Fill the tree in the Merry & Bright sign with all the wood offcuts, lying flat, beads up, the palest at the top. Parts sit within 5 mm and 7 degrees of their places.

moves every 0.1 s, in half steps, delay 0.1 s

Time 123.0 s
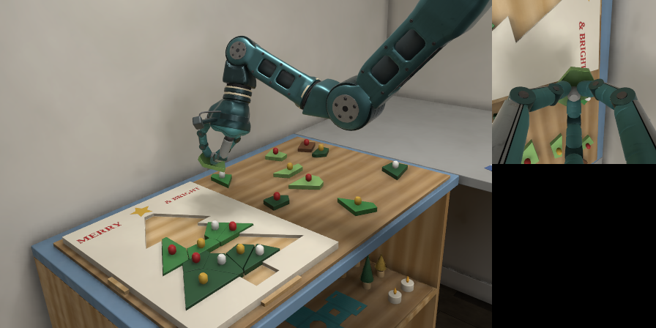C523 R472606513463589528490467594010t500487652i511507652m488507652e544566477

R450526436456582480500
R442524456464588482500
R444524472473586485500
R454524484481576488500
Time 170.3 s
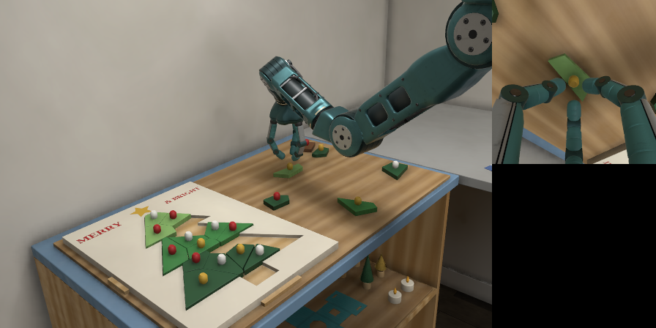C523 R519624561500600500455500411025t500479652i518510652m482510653e550589496

R499512499
R497524500
R497532500
R499532499
R499526499
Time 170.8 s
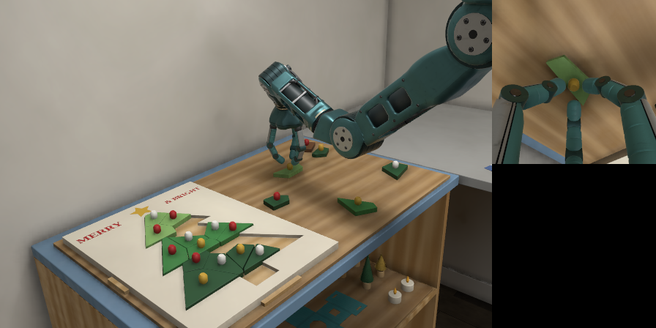C523 R518628560500600500455500411025t500479652i518510652m482510653e550589495

R500516500
R500508500
hold
hold
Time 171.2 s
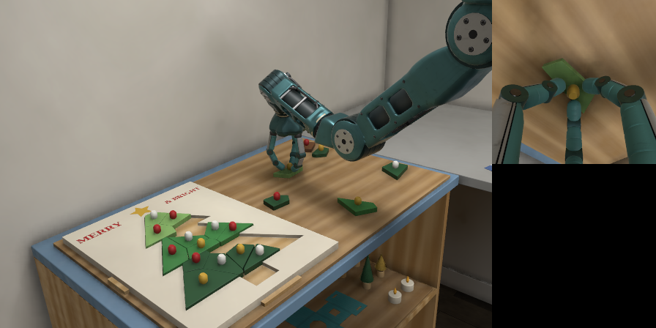C523 R518632560500600500455500410025t500479652i518510652m482510653e551590495

hold
Rt500505500i496498500m505497500
hold
Rt500505500i495497500
Rt500505500i495497500m505497500
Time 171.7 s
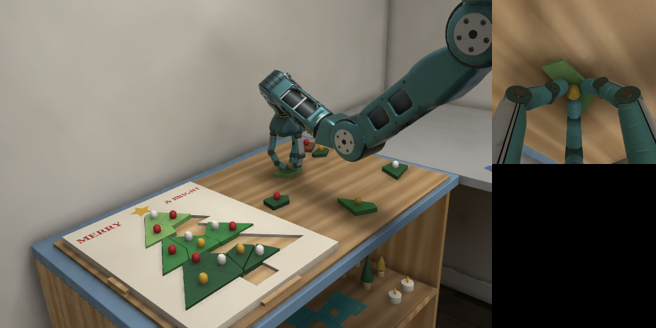C523 R518632560500600500455500410017t500483653i515509653m486508653e551591495

Rt500505500i495497500m505497500
Rt500501499i498499499m502499499
Rt500505497i492496495m508496495
Rt500511494i486492491m513492491
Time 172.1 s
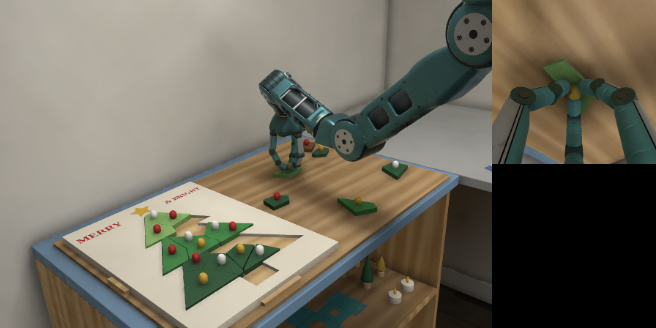C523 R518632560500600500455500411013t500485653i513508653m487507653e551590495

Rt500513493i484490490m516491490
hold
R500490500501502501500
R496476502502504504500
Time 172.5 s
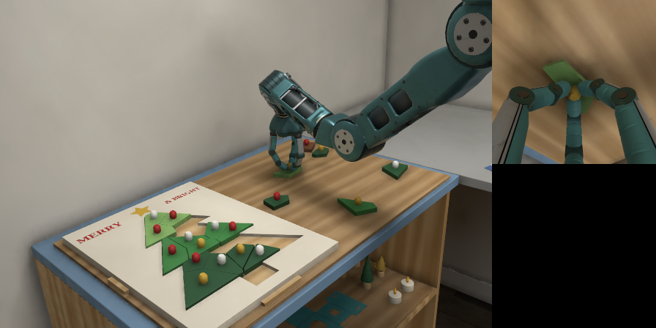C523 R518632560500600500455500411010t500486652i512507652m489507652e551591495

R492458500503514506500
R484440496504530510500
R473436491507552518500
R463444484510576524500
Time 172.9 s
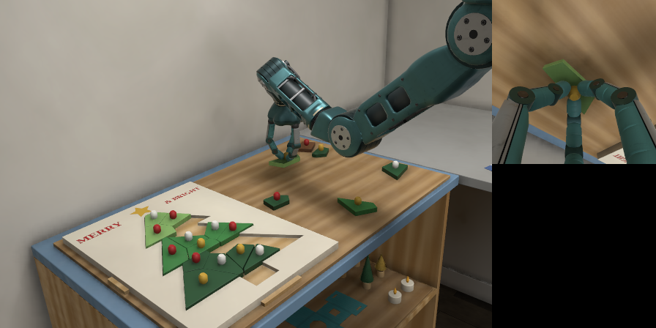C523 R516623560494600504442500418010t500486652i512507652m489507652e549589496

R443452490515586534500
R415454508525580546500
R393456517527572556500
R380460510520566563500
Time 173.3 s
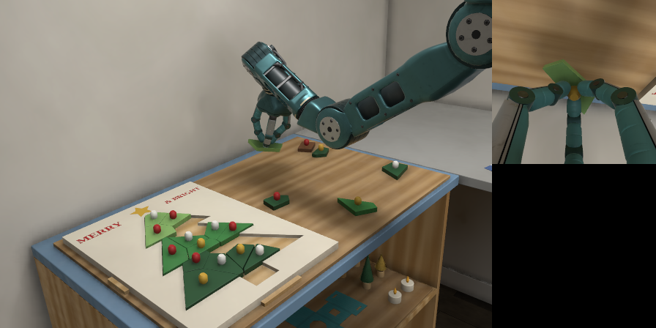C523 R501612560474593526409486462010t500486652i512507652m489507652e543583496

R377466490507560565500
R378474469493558568500
R383482449479556566500
R388490432463554562500
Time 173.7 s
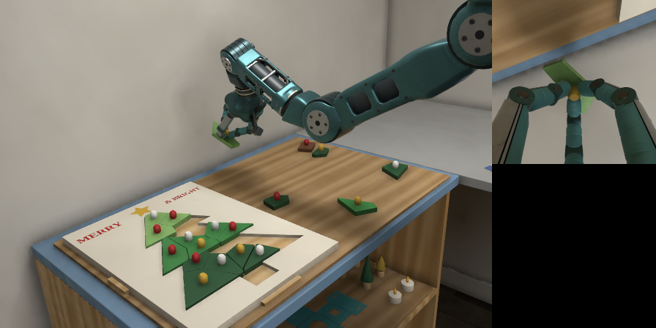C523 R478606559453577544413450496010t500486652i512507652m489507652e536579493

R399498415452554553500
R413506400443556545500
R429512388433558533500
R448518381428558520500
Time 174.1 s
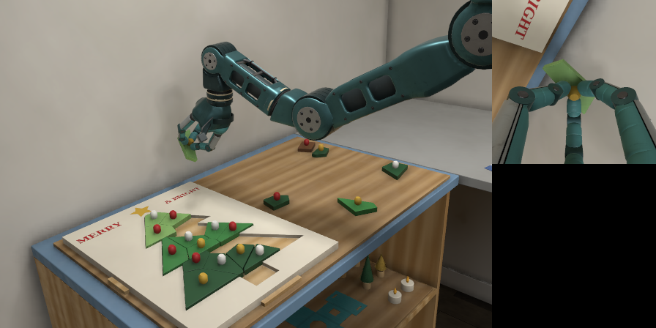C523 R457605542443570543446429545010t500486652i512507652m489507652e530575489

R469524376425560503500
R487530374426562488500
R511532378431564470500
R533538385440564456500
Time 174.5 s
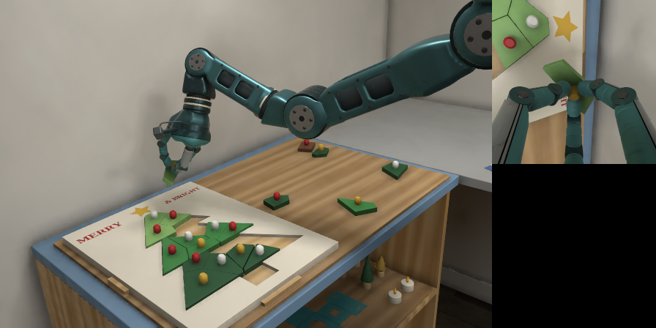C523 R450611513460589523484469594010t500486652i512507652m489507652e525573485

R539540404451564453500
R528540430465560458500
R516538457479548469500
R508536480488528483500
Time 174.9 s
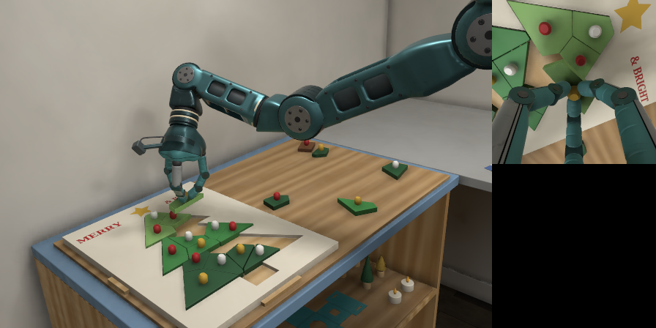C523 R457620494495600503523498597010t500486652i512507652m489507652e522572481

R504528493494512494500
hold
hold
hold
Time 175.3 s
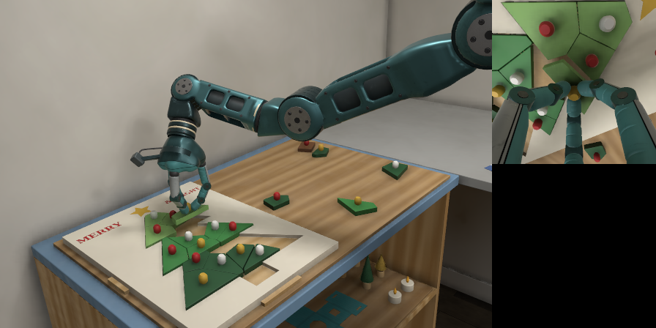C523 R458624492500600500531500595010t500486652i512507652m489507652e522572480

R500502500
R500508503
R500510503500500503500
R500510503
R500512500
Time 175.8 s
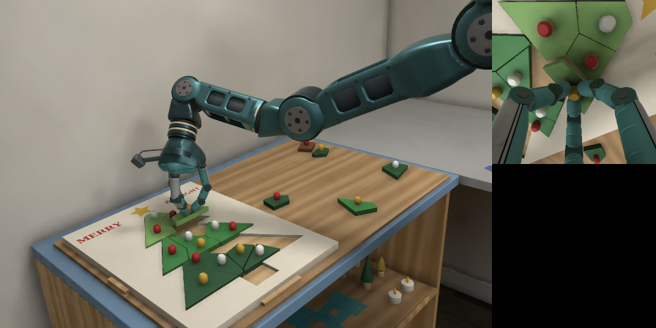C523 R458625493499600500531501595010t500486652i512507652m489507652e523572480

R500514500
R500512500
R500510500
R500510500
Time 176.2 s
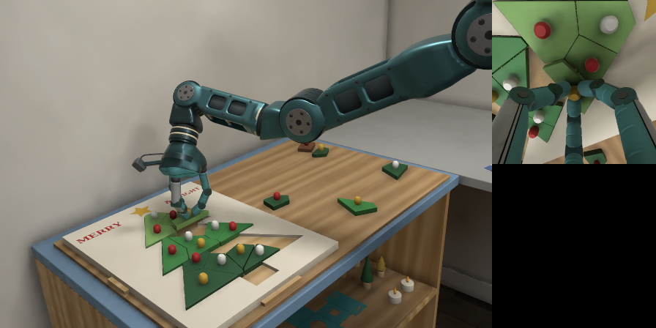C523 R458628493499600500531501595010t500486652i512507652m489507652e523573480

R501512501500502500500
R501510501
R501508501500502500500
R499504501500502500500
